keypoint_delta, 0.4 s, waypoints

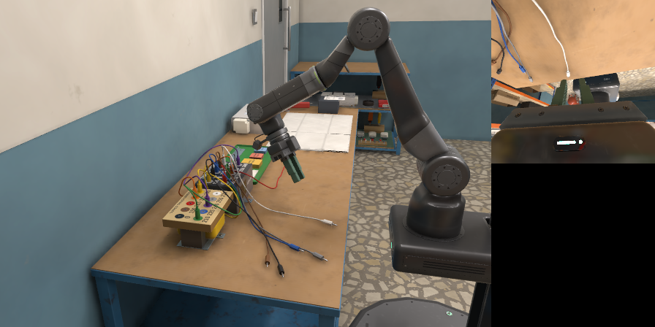R 144 512 1135, 42 84 -35, 52 9 85, 23. Base. Camera 628, -1 38 93, 100 3 0

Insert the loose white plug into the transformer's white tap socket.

R532593442543457477549449473
